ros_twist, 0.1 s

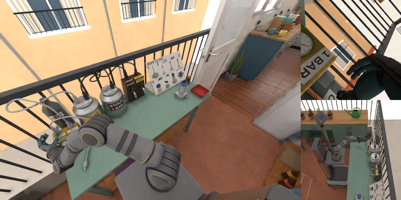R 560 372 907, 94 -34 -3, 34 94 0, 36, tips 13 15 104, 18 64 105, 3 64 105. Base. Camera 3 111 1490, 54 -42 -73, -61 -79 0

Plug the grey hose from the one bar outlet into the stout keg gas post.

twist: {linear: {x: -0.243, y: 0.022, z: -0.037}, angular: {x: 0.16, y: 1.02, z: -0.08}}
gripper: {position: 0.036}
thumb: {thumb_x: 0.000, thumb_y: 0.000, thumb_z: 0.000}
index: {index_x: 0.000, index_y: 0.000, index_z: 0.000}
middle: {middle_x: 0.000, middle_y: 0.000, middle_z: 0.000}
cmd_vel: {linear: {x: 0.000, y: 0.000}, angular: {z: 0.00}}
